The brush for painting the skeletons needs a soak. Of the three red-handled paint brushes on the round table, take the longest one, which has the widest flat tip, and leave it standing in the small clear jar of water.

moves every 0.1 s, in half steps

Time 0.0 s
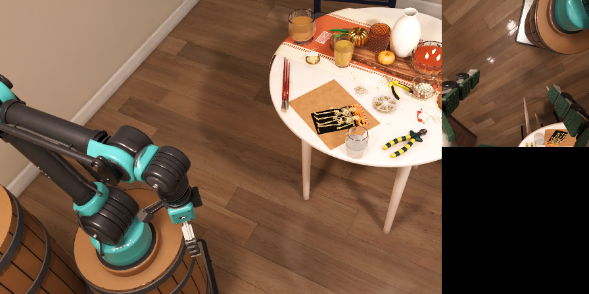C552 R445753388500600500478500597116

R499498501
R504500513500504500500
R509504530500508500494
R517508553500512500500
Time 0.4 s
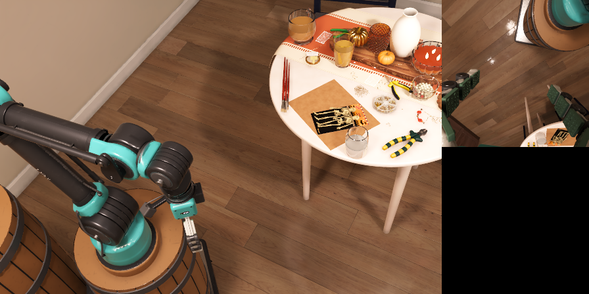C552 R446754393500600500482500598116

R522510573500518500489
R527512587501522499500
R533514596501524499489
R534516600503524500500
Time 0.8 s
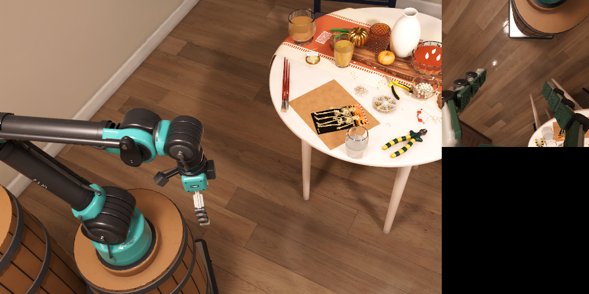C552 R453757412500600498499502600100

R534516600504524499494
R534516600504526499500
R534516600504526499494
R534516600504526499500
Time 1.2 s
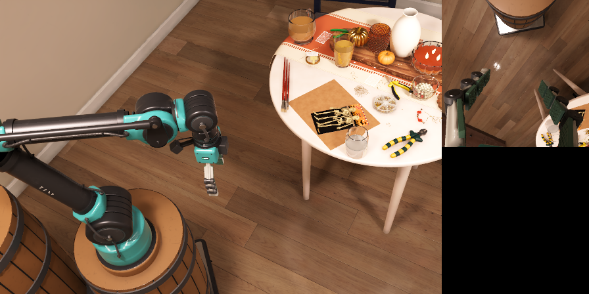C552 R460761434500600499518501598089

R534516600504524499494
R534516600503524500500
R534518600503526500494
R534518600504526499500
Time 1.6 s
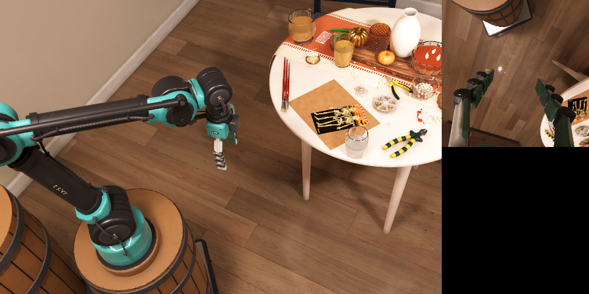C552 R467765456500600499537501593078

R534518600506526500493
R534518600504526502500
R535518601503524500493
R535518601504524499500
